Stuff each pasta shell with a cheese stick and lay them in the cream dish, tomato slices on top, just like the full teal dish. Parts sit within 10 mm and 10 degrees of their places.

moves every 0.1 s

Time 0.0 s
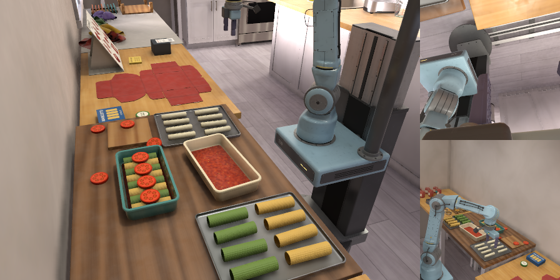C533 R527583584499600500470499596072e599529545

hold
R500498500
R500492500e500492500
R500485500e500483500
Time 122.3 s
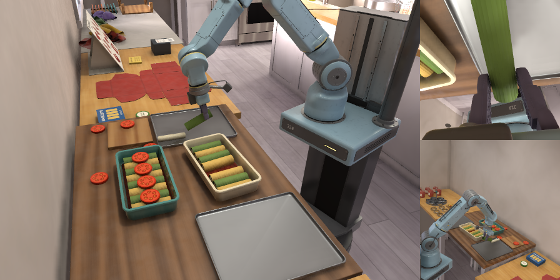C533 R499631498522598499476506597028e543529530

R493507494503500487500
R492509497502500492500
R491509498
R493507498
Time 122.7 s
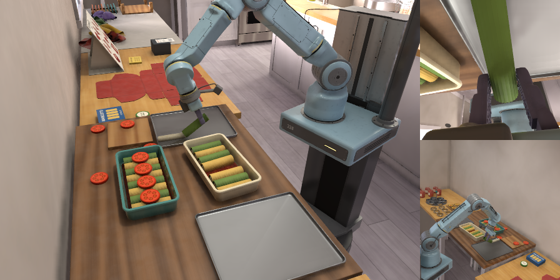C533 R496635496535594502477506597028e535538527

R495505499499500503500
R499506500498499509500
R502508501496500514500
R502509500495500516500
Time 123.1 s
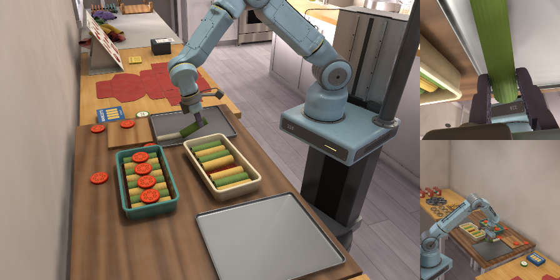C533 R495637496526597501475506597028e537535528

R499509500496500516500
R497507500497500513500
R497505499497500510500
R497503499
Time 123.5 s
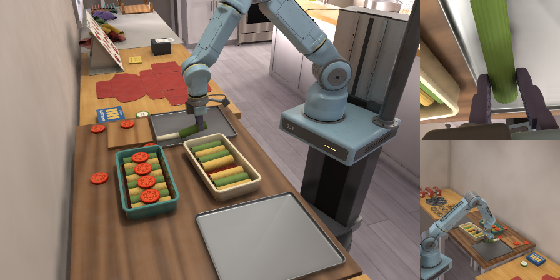C533 R494641496503600494474507596028e541531528

R499501500
hold
hold
R493502498499500504500
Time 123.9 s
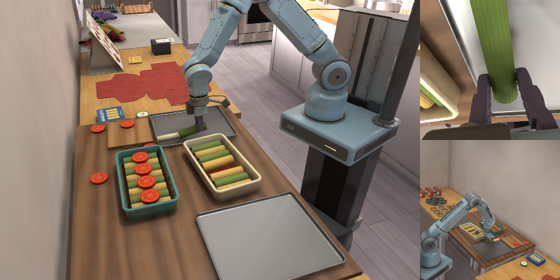C533 R494641496502600494474507596028e541531528

R485504496498500507500
R480505494498499506500
R476504493499499505500
R474503493499500504500
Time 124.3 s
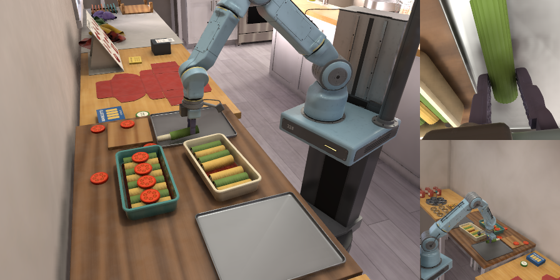C533 R486643494493599491472507596028e538534527

R475502493499501504500
R479501495
R484501495
R492500497
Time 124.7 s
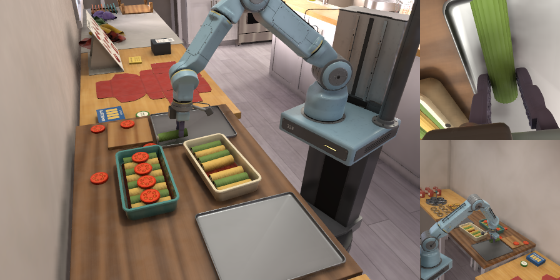C533 R476644491490599490473507596028e535539525

R498500499
hold
hold
R502492501
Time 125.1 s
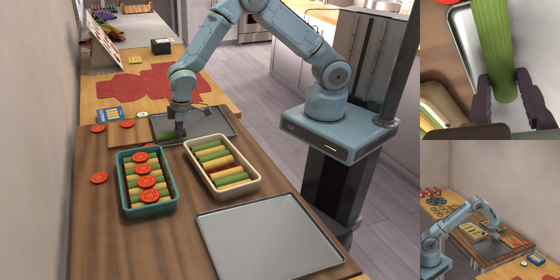C533 R476644491490599490473507596028e534539525

R504482500499500502500e509489507
R507472497499499504500
R510467492500499504500
R520475478501499501500
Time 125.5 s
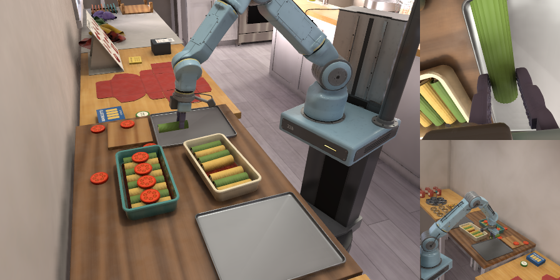C533 R479633489486598489472506596028e541531527

R528487467502498497500
R532495462504497495500
R532497460504496495500
R533498460504496495500
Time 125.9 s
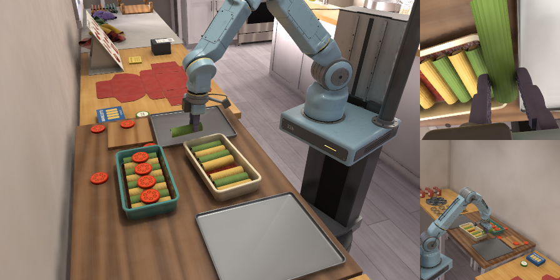C533 R492629473492599493468504595028e547528516

R533499461504497495500
R532499461503497495500
R531500461503497494500
R530500464503497494500
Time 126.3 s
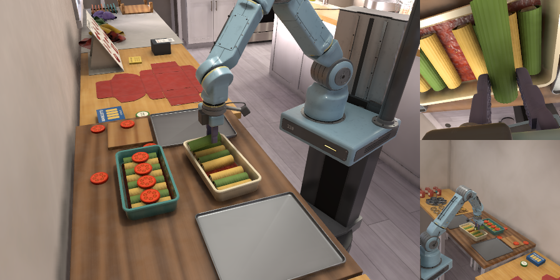C533 R507629456500600499464501593028e551528504

R528500466503497495500e503506481
R521500475502497497500
R513500484502498498500
R507500491
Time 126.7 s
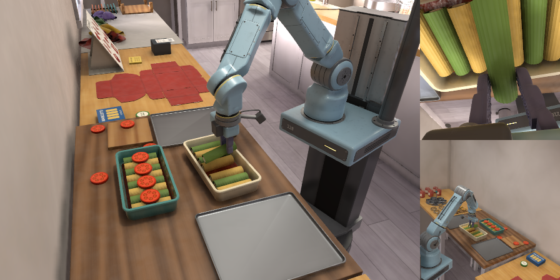C533 R516629444505600503460500592028e552530497

R502500497
hold
hold
hold
